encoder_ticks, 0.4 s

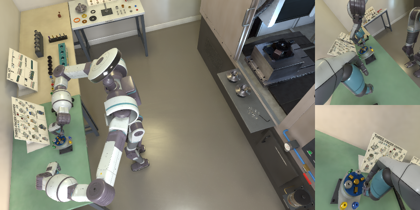R joints 74 31 -88 124 33 -105 107, 534 -4 165, 0 1 -100, 94 -35 0, 9, tips 22 37 153, 24 78 155, 9 56 79. L joints 110 70 -122 106 126 -51 -70, 542 327 194, 1 0 -100, -6 100 0, 19, tips 22 -31 153, 23 -85 155, 9 -55 93. Torso joints 570. Base. Camera -76 993 1805, -11 -52 -84, -96 28 -5
2891,2402,1049,3457,2429,853,3262,9,22,37,153,24,78,155,9,56,79,3295,2844,664,3252,3479,1462,1247,19,22,-31,153,23,-85,155,9,-55,93,570,0,0,2048

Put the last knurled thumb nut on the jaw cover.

2889,2408,1048,3460,2426,856,3261,0,23,43,152,24,70,153,9,55,80,3295,2844,664,3252,3479,1462,1247,19,22,-31,153,22,-85,154,9,-55,93,570,0,0,2048
